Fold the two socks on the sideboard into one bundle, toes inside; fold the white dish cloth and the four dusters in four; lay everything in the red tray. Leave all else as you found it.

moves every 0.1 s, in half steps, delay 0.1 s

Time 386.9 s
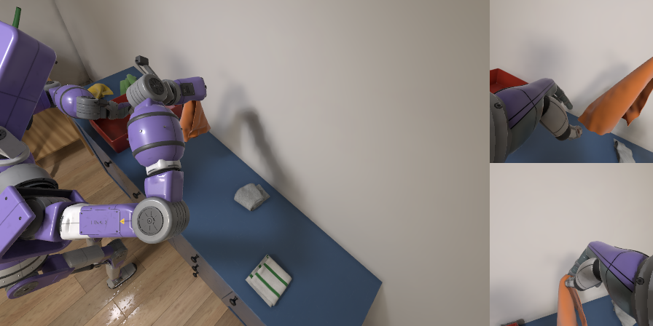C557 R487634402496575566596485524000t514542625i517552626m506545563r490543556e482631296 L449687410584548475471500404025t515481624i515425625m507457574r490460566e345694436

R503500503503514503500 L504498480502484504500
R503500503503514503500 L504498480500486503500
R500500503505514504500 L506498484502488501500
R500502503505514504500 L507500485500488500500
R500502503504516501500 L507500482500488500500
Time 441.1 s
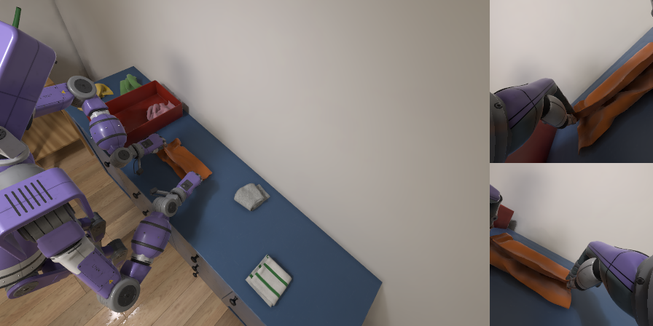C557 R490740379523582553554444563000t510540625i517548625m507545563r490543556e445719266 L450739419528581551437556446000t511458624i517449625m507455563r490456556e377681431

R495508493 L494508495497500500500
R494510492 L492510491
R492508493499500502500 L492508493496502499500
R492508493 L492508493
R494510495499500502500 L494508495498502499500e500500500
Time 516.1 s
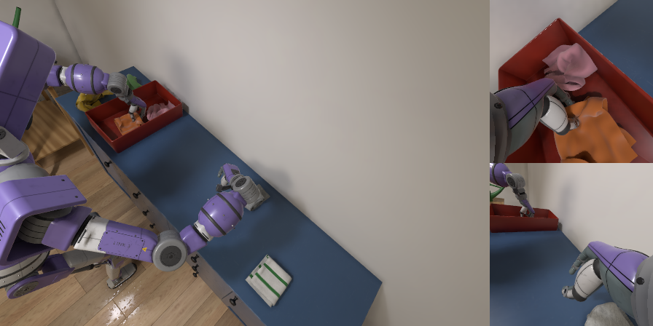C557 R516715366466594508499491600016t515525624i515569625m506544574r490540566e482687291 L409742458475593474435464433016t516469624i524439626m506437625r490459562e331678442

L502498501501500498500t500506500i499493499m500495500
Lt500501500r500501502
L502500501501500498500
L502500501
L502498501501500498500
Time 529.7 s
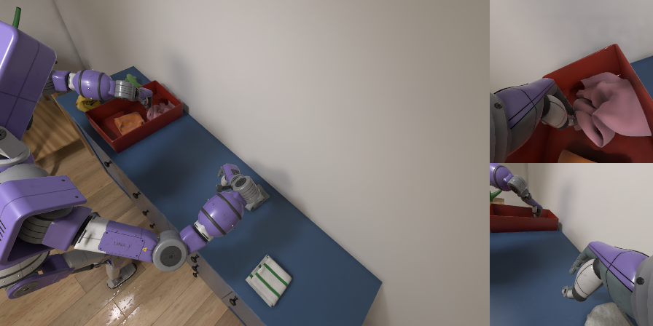C557 R516714366466594508499491600016t515525624i515569625m506544574r490540566e482687291 L421737476502600504469504405000t512461625i516447626m506455563r490457556e338681442

L503472500499506502500
L503482500
hold
L500500500
hold
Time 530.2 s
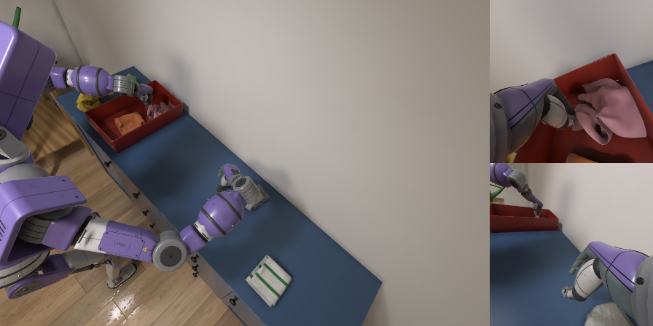C557 R516715366466594508499491600016t515525624i515569625m506544574r490540566e482687291 L422732476501600503466503406000t512461625i516447626m506455563r490457556e337679442

hold
hold
hold
hold
hold
hold
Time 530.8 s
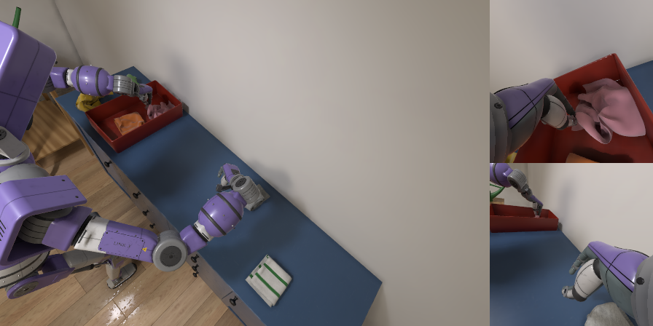C557 R516715366466594508499491600016t515525624i515569625m506544574r490540566e482687291 L422732476501600503466503406000t512461625i516447626m506455563r490457556e337679442

hold
hold
hold
L504482501501502498500
L510464501501506498500
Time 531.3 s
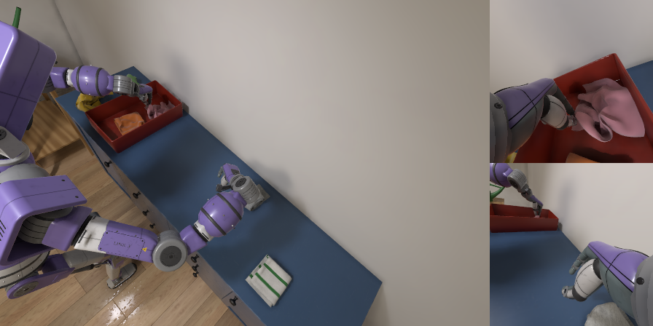C557 R516715366466594508499491600016t515525624i515569625m506544574r490540566e482687291 L422732476501600503466503406000t512461625i516447626m506455563r490457556e337679442

L511458502500506500500e503476505
L511458502500506500500
L511458502501506498500
L511456502501506498500
L510458501
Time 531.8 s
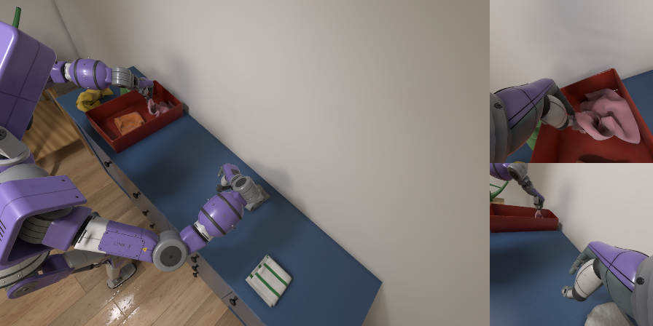C557 R516715366466594508499491600016t515525624i515569625m506544574r490540566e482687291 L425721477502600504461504408000t511461625i516447626m506455563r490457556e338674443

L510456501501504498500
L510452501503506500500
L508448499503508500500
L508446497504508498500
L507444498503506497500e500472503
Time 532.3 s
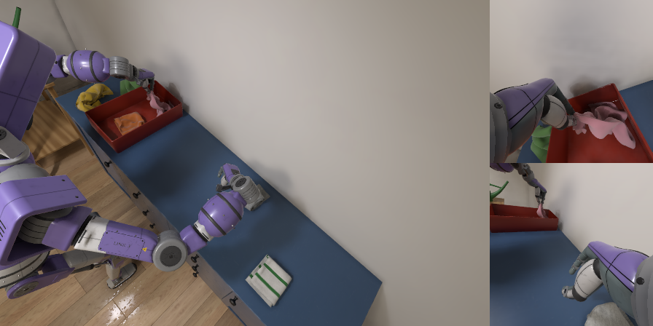C557 R516715366466594508499491600016t515525624i515569625m506544574r490540566e482687291 L427709477503600506456506410000t511461625i516447626m506455563r490457556e340670444

L507444498503506497500
L508444499503506500500
L507448498503506500500
L507446498503506497500
L507444498503506497500
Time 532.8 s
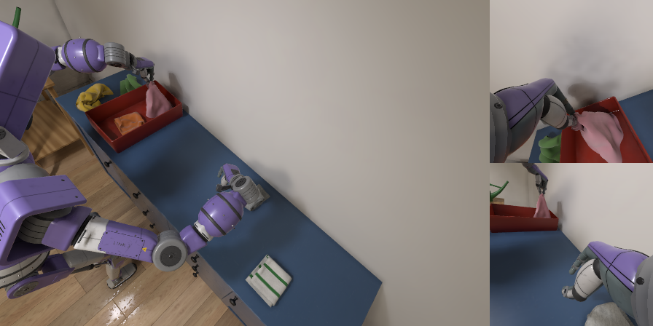C557 R516715366466594508499491600016t515525624i515569625m506544574r490540566e482687291 L429694476505600508451510413000t511461625i516448626m506455563r490457556e341663445

R500500500499502502500 L507444498504506498500
R499496502500504506500 L507446498504506498500
R496492502501506508500 L504446498504506498500
R496490502501508511500 L501446498504506498500e503472500
R496488502501510511500 L500444497503506497500e496472499
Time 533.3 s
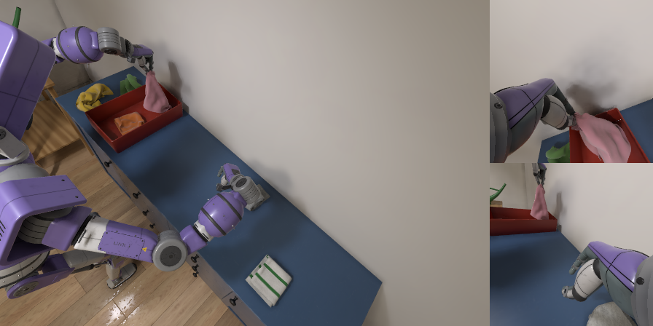C557 R515714366463592509502492600016t515525624i515569625m506544574r490540566e482687291 L431679476508599511447514417000t511461625i516448626m506455563r490457556e342658445

R495490503501510511500 L500444497503506497500
R495490503499508510500 L501446498504506498500
R495490503499508513500 L501448498504504498500
R496490502499508513500 L501444498504504495500
R496490502501508511500 L500444497504506495500
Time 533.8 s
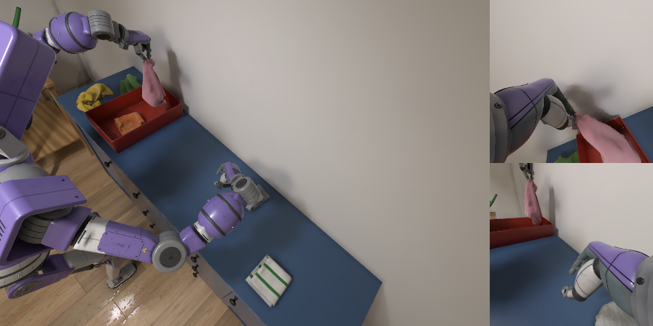C557 R514711367454588512511492599016t515525624i515569625m506544574r490540566e482687290 L431664475510598514443518420000t511461625i516448626m506455563r490457556e343651444

R495490503501508511500 L500446497504506498500
R492490503501510511500 L501452493504504498500
R489492506501512514500 L504456490504504495500
R489490506503512515500 L503458487
R488490508503512515500 L502458486504502498500e505476494
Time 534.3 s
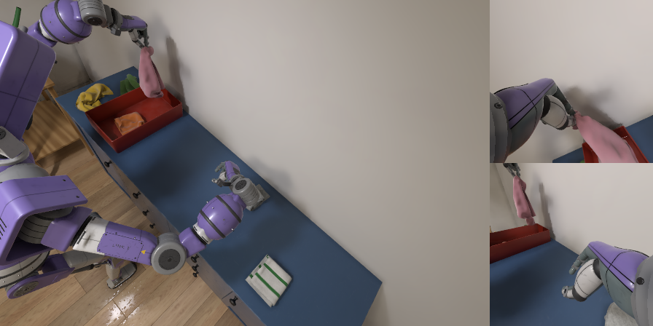C557 R511707369444581518522494597016t515525624i515569625m506544574r490540566e481688288 L432649474515597517440523424000t511461625i517448626m506455563r490457556e345645443

R489490506503510515500 L502460486504504498500e500474494
R488490505503510515500 L504460483503504497500e507480495
R486490507504512517500 L511472469500504497500e510484495
R488490508505512515500e494502482 L518486455497504497500e514490496
R488492508505512515500 L522496447494504498500
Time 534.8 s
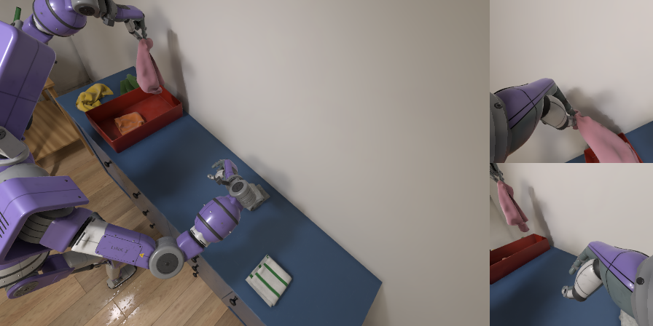C557 R508704370436573526532495595016t515525624i515569625m506544574r490540566e480689286 L433639469517597519438526426000t511461625i517448626m506455563r490457556e346640442

R488490508505512515500 L522494445494506498500
R486492509505512515500 L522496447493506499500
R486490509505512515500 L522492447493504499500
R488490508505512515500 L522492447493504499500
R486492507505512515500 L522496447494504498500
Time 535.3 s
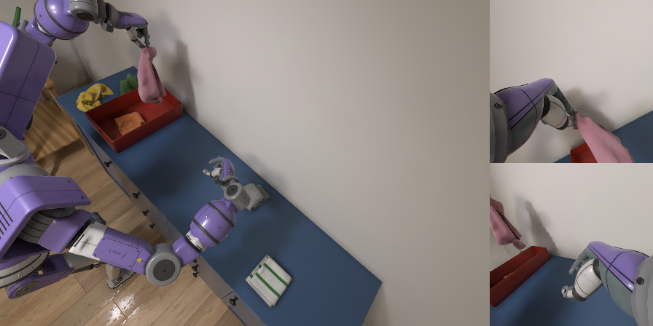C557 R504701373430562536543496590016t515525624i515569625m506544574r490540566e478691282 L439638454520597513435523427000t511461625i517448626m506455563r490457556e352639441

R486492507507510514500 L519500453493504496500
R489494506505508512500 L518502458493502496500
R491496508504506511500 L517504462494502498500e512494495
R489494506505506510500 L518506460494502498500
R489494506505508510500 L516504461494502498500
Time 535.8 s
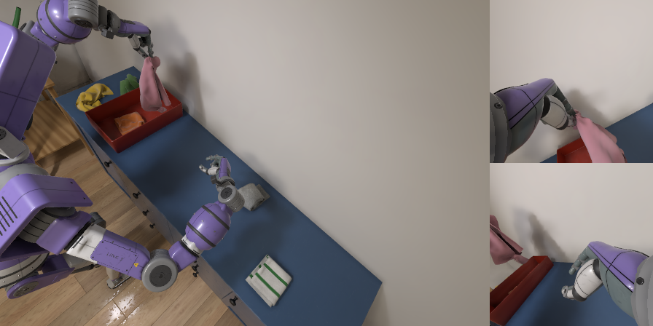C557 R501699376427551545551498586016t515525624i515569625m506544574r490540566e476693278 L445638441522597506434520428000t511461625i517448626m506455563r490457556e357638440

R489494506505508510500 L517504459494502495500
R489496506505508510500 L518504460494500495500
R488496508504508511500 L517504462494500498500
R489496506504506511500 L517504462494502498500
R489496506505506510500 L517504462495502496500
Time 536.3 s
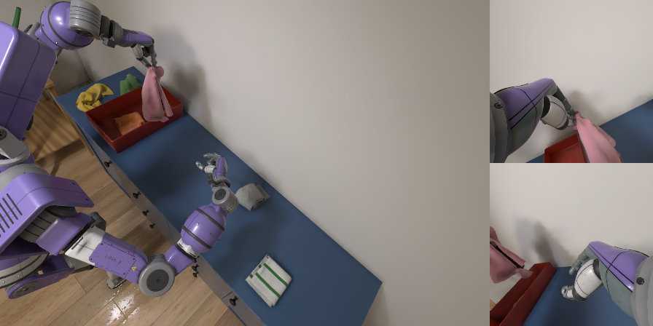C557 R497697378426542553558499582016t515525624i515569625m506544574r490540566e474695275 L450639430526597501434518427000t511461625i517448626m506455563r490457556e362638438

R492496506506506508500 L515504468495502496500
R493496505505506507500 L511504475495500496500
R495496506503506505500 L510504479497500497500
R493498505503504505500 L510504479497502497500
R495498503505504504500 L510504479497502497500
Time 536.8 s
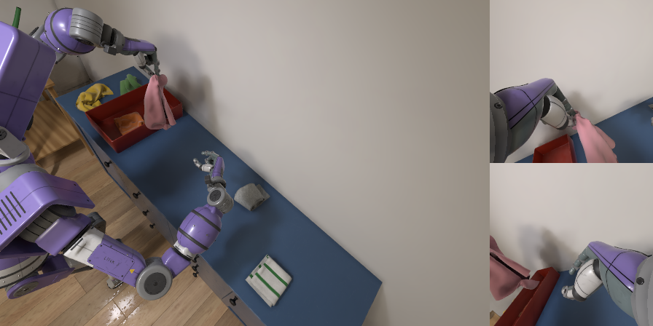C557 R495696380426534558562500578016t515525624i515569625m506544574r490540566e472696274 L454640422529596497433518427000t511461625i517448626m506455563r490457556e367638437

R495498503505504504500 L510504479495500496500
R496498505
L503502497
hold
hold
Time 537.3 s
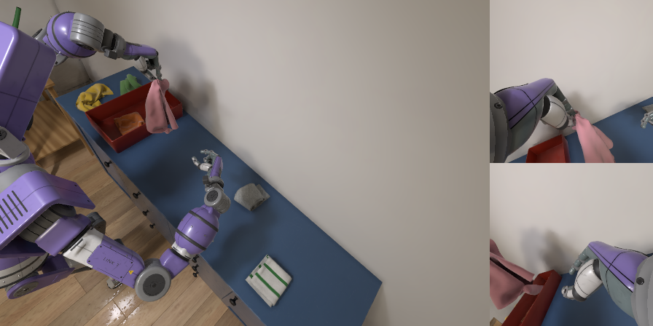C557 R494695381427531561564500577016t515525624i515569625m506544574r490540566e471697273 L456641418531595494433517427000t510461625i517448626m506455563r490457556e368639436

hold
hold
hold
hold
hold
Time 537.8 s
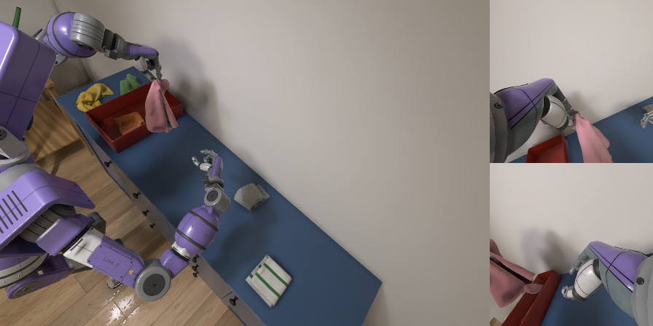C557 R494695381427531561564500577016t515525624i515569625m506544574r490540566e471697273 L456641418531595494433517427000t510461625i517448626m506455563r490457556e368639436

hold
hold
hold
hold
hold
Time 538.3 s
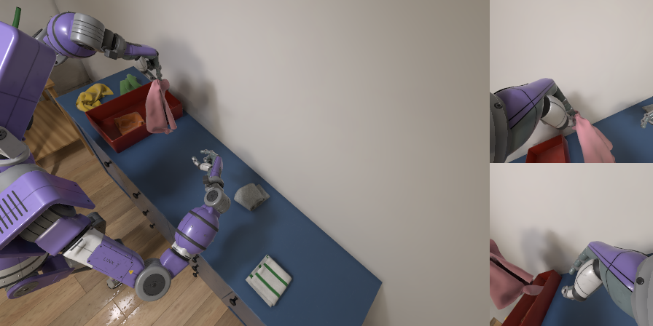C557 R494695381427531561564500577016t515525624i515569625m506544574r490540566e472697273 L456641418531595494433517427000t510461625i517448626m506455563r490457556e368639436

hold
hold
hold
hold
hold
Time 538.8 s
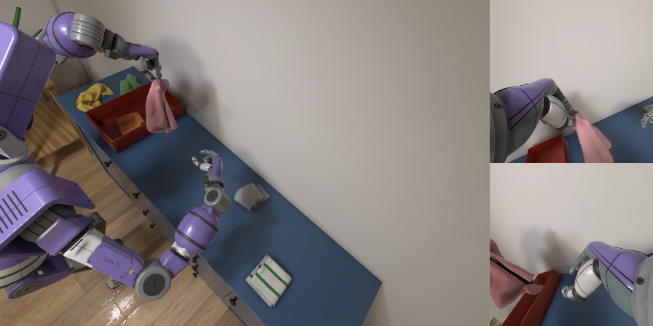C557 R494695381427531561564500577016t515525624i515569625m506544574r490540566e472697273 L456641418531595494433517427000t510461625i517448626m506455563r490457556e368639436

hold
hold
hold
hold
hold
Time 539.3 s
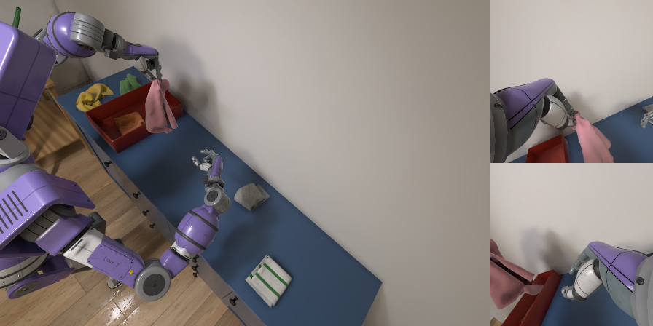C557 R494695381427531561564500577016t515525624i515569625m506544574r490540566e472697273 L456641418531595494433517427000t510461625i517448626m506455563r490457556e368639436

hold
hold
hold
hold
hold
R488500511502502501500
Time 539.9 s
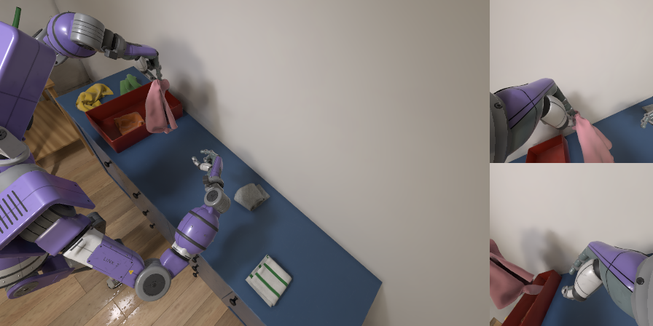C557 R494695381427531561564500577016t515525624i515569625m506544574r490540566e472697273 L456641418531595494433517427000t510461625i517448626m506455563r490457556e368639436

R478500523505504504500
R472502529503504505500
R474502530503504505500
R474500530505504504500
R472500529505504504500e498504506
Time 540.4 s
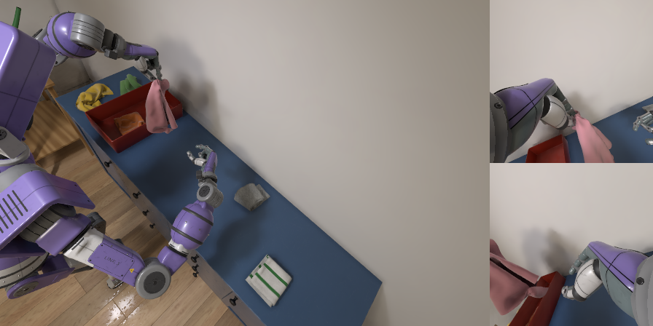C557 R488695387428526564566500575016t515525624i515569625m506544574r490540566e471700274 L456641418531595494433517427000t510461625i517448626m506455563r490457556e368639436

R472500529505504504500e500502506
R474500527505504504500
R472502529503504505500 L500500500
R472500529503504505500
R472502529505504504500
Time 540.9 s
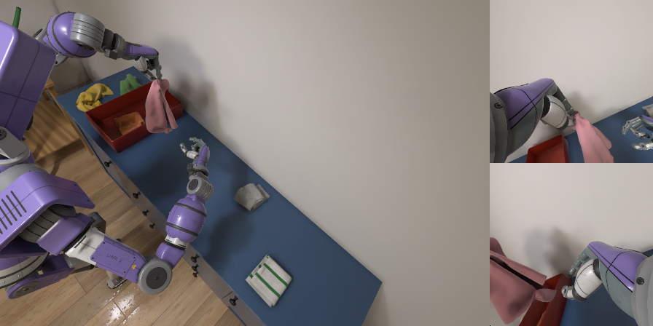C557 R481695395429521567569500572016t515525624i515569625m506544574r490540566e470701277 L456641418531595494433517427000t510461625i517448626m506455563r490457556e368639436

R475502526505504504500
R486500517
R495500506502502501500
hold
hold
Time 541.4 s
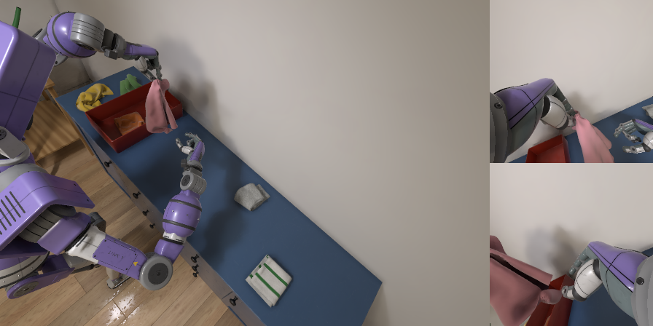C557 R476695400430517570571500571016t515525624i515569625m506544574r490540566e470703279 L456641418531595494433517427000t510461625i517448626m506455563r490457556e368639436

R500504503503496500500t500497500i500503500 L500498500500512500500
R499506504506492500500t500494500i500506500 L500498503500524500500
R500508506506490500500i500505500 L500498503500530500500e484510510
R499508504506490500500 L500498503501530498500
R499508504507490501500 L500496503501528498500
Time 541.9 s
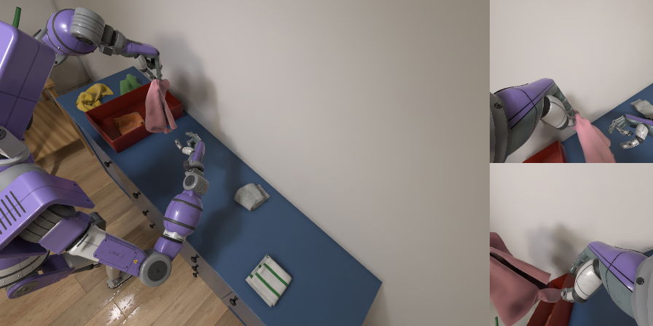C557 R476696401426515566567497575024t515520624i515574625m506544575r490540566e468707282 L456640418529595490422517440000t510461625i517448626m506455563r490457556e366641437

R499510504507490501500 L502498501500530500500
R500506506507490501500 L502496501500530500500
R500506506506490500500 L500498503498528499500
R499508504506490500500 L499498502498528499500
R499508504507492501500 L499498502500530500500
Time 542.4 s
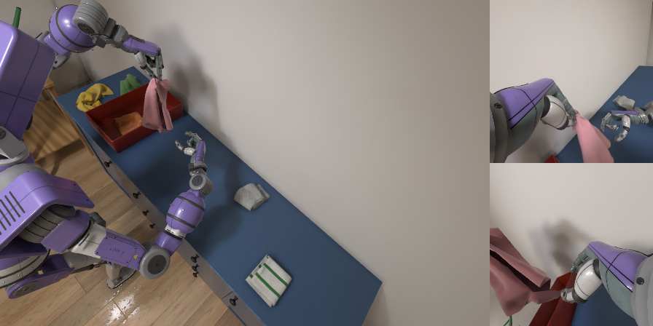C557 R476699402420510559558492581024t515519624i515574625m506544575r490540566e465712290 L456640418525595481408518466000t510461625i517448626m506455563r490457556e365645439

R499508504507492501500 L502498501500530500500
R499508504506490500500 L503496500500528500500
R499508504506490500500 L502496501500528500500
R500506506507490501500 L500498500500530500500
R500506506507490501500 L500498500500530500500
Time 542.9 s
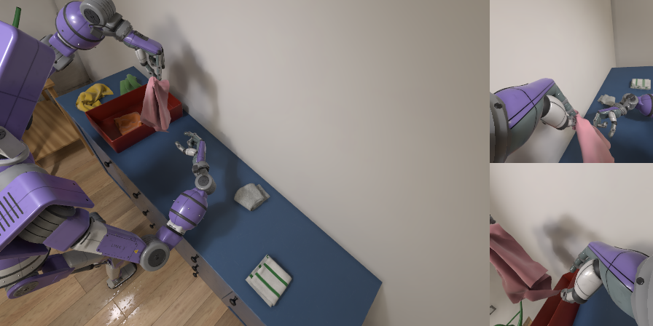C557 R475700402416507553552488584024t515519624i515574625m506544575r490540566e464715295 L456639418520595476402518490000t510461624i517448626m506455563r490457556e367647439

R499508504506490500500 L502498501500528500500
R499508504506492500500 L503496500500528500500
R499506504507492501500 L503498500500528500500
R500504503 L500498500500516500500
hold
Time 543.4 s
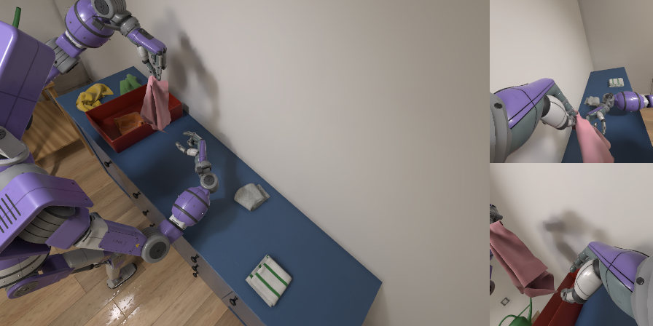C557 R475702404411503546545483588024t515519624i515574625m506544575r490540566e463716302 L456638418513595471403518516000t510461624i517448626m506455563r490457556e372647436

L500498500500500500500
L500500500
R500500500
hold
hold
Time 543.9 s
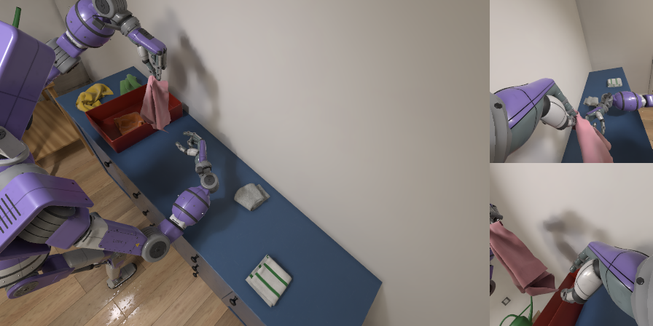C557 R475702404411503546545483588024t515519624i515574625m506544575r490540566e463716302 L456638418513595471403518516000t510461624i517448626m506455563r490457556e372647436

hold
hold
hold
hold
hold
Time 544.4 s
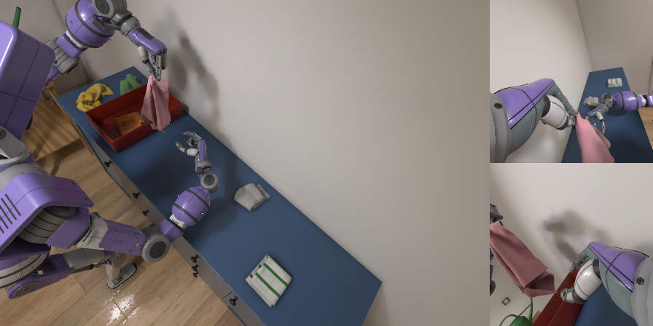C557 R475702403411503546545483588024t515519624i515574625m506544575r490540566e463716302 L456638418513595471403518516000t510461624i517448626m506455563r490457556e372647436

hold
hold
hold
hold
hold
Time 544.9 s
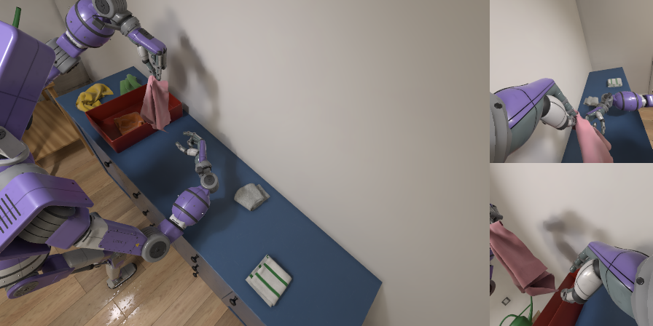C557 R475702403411503546545483588024t515519624i515574625m506544575r490540566e463716302 L456638418513595471403518516000t510461624i517448626m506455563r490457556e372647436

hold
hold
R499500502t500501500i500499500
R490500502505504497500t500502500i500498500
R480500504509508492500t500507499i500493499m500500498r500500499
R475500505512510492500t500501500i500499500m499500500r500501500
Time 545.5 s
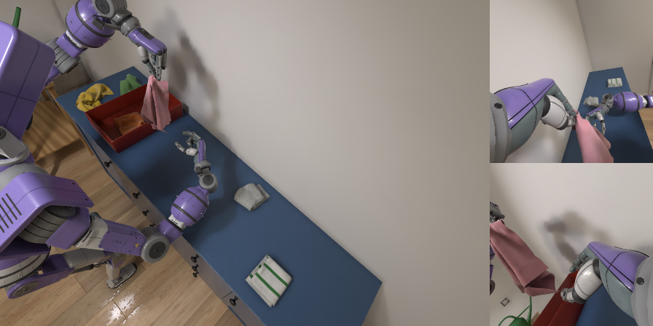C557 R474702404412504548546480586022t515521624i515573625m506544575r490540566e462717301 L456638418513595471403518516000t510461624i517448626m506455563r490457556e372647436

R475498505512512492500t500506499i500494499m500500499r500500499
R476500503511512494500t500499501i500501501m500500501r500500501
R476500503511510494500t500502500i500497500m501500500r500499500
R475500505511510494500t500497501i500503501m500500501r500500501
R476500506512510492500i500502500
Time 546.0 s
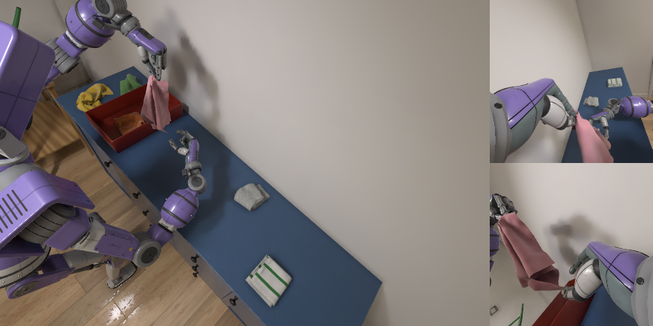C557 R467702405418504557553467578017t515524624i515569625m507544574r490540566e455722299 L456638418513595471403518516000t510461624i517448626m506455563r490457556e372647436

R476500506512510492500
R478500504511510494500
R487500502
R494500500503502500500e498504496
hold
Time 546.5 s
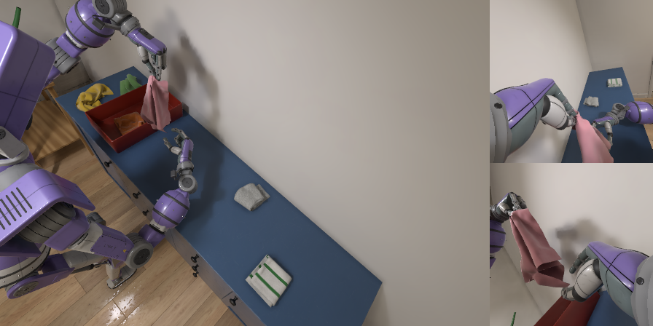C557 R462702407423503564557458571020t515522625i515572626m506544574r490540566e448727298 L456638418513595471403518516000t510461624i517448626m506455563r490457556e372647436

hold
hold
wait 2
Rt500501500i500499500
R496500505t500502500i500498500
R489500509t500507499i500494499m500500499r500500499
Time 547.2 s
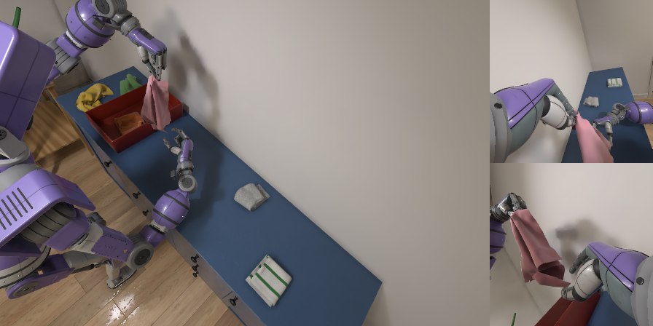C557 R462702407423503564557458571019t515523625i516571626m506544574r490540566e448727298 L456638418513595471403518516000t510461624i517448626m506455563r490457556e372647436

R488500511t500503500i500498500m499500500
R488500511t500503499i500497499m500500499
R488500511t500507498i500492498m500500498r500500498
R488500511t500501500i500498500m501500500r500500501
R488500511t500505499i500496499m500500499r500500499
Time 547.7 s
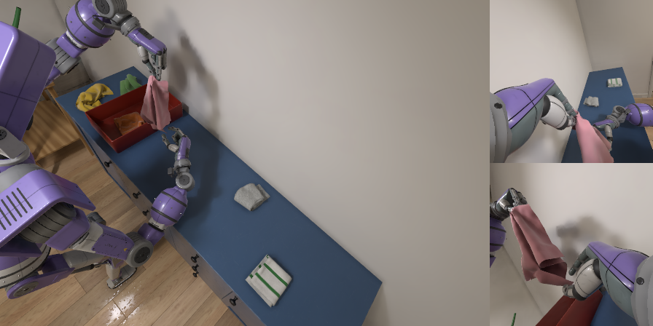C557 R459702410423503564557458571008t515530623i516564624m506543573r490540565e447728299 L456638418513595471403518516000t510461624i517448626m506455563r490457556e372647436

R489498509t499496501i499504501m500500502r500500501
R489498509t500496501
R489500509r500500501
hold
hold
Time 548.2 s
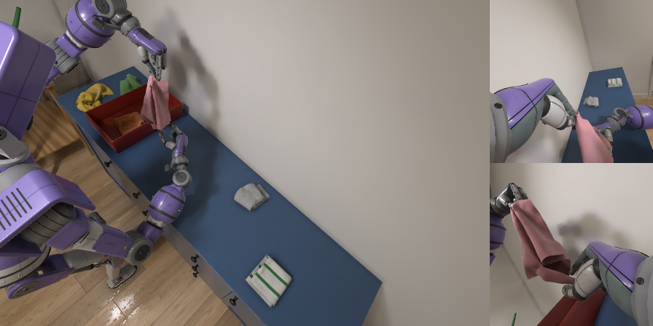C557 R456702412423503564557458571013t515526624i515567625m506543574r490540566e446728301 L456638418513595471403518516000t510461624i517448626m506455563r490457556e372647436

R500500500
hold
Rt500503500i500498500
Rt500506500i500496500
hold
Rt500505500i501496500
Rt500504500i501496500
Rt500504500i501496500
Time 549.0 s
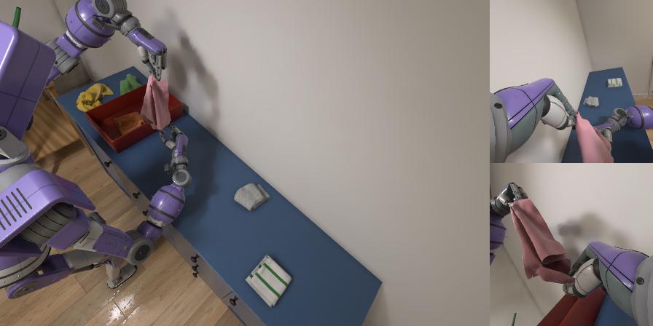C557 R456702412423503564557458571005t515532624i516563625m506543574r490540566e446728301 L456638418513595471403518516000t510461624i517448626m506455563r490457556e372647436

Rt500504500i500496500
Rt500505500i500496500
Rt500505500i500496500
Rt499505500i500496500
Rt499505500i500496500
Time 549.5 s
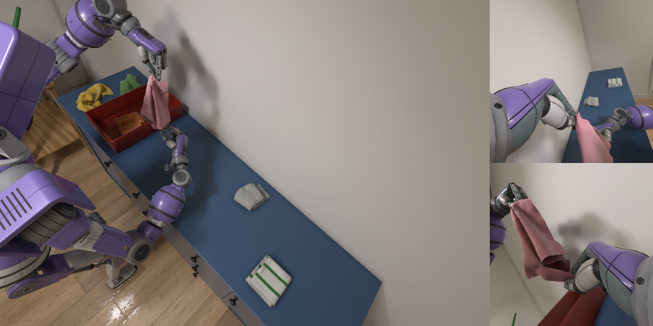C557 R456702412423503564557458571000t515538625i516557625m506543574r490540566e446728301 L456638418513595471403518516000t510461624i517448626m506455563r490457556e372647436

Rt500505500i501495500
Rt500506500i501494500
Rt500507499i501493499
Rt500505499i501492498
Rt501513496i502487496m500500499r500500499
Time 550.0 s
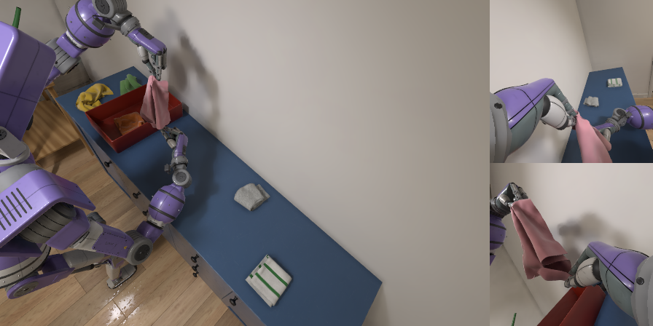C557 R456702412423503564557458571000t515540626i516555627m506543574r490540566e446728301 L456638418513595471403518516000t510461624i517448626m506455563r490457556e372647436

Rt502521493i504479492m500500497r500500497
Rt503528489i505473488
Rm500500497r500500497
Rt503528489m500500497r500500497
Rm500500497
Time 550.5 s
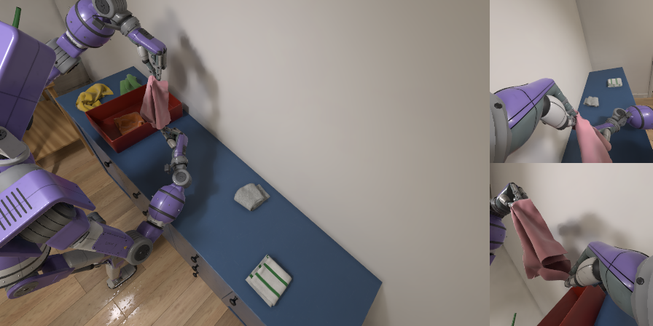C557 R456702412423503564557458571000t515541626i516554626m506544571r490540562e446728301 L456638418513595471403518516000t510461624i517448626m506455563r490457556e372647436

Rm500500497r500500497
Rm500500497r500501497
Rm500500497
R502498501498502499500m500500497r500501498 L497500500
R511488502492508493500m500500497r500501498 L483500496497498503500e483500507
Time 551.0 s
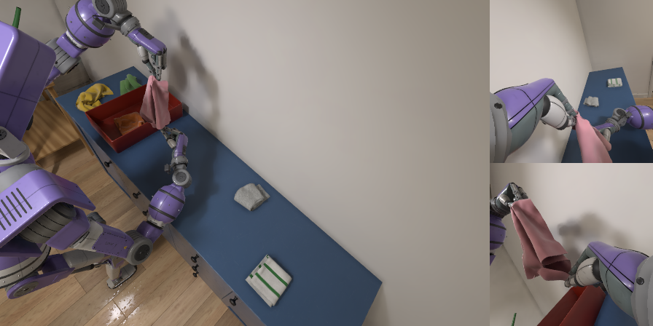C557 R456702412423503564557458571000t515541626i516554626m507544566r490541558e447728301 L456638418513595471403518516000t510461624i517448626m506455563r490457556e372647436

R521478500488512490500 L468502494493494505500e473504513
R524474497485512487500m500501498r500501499 L463502491490492505500e468508515
R524474500485514487500r500501499 L461504493489492506500
R526472501485514487500m500501499 L461502493492492506500
R524474500485514487500 L464504493492492506500
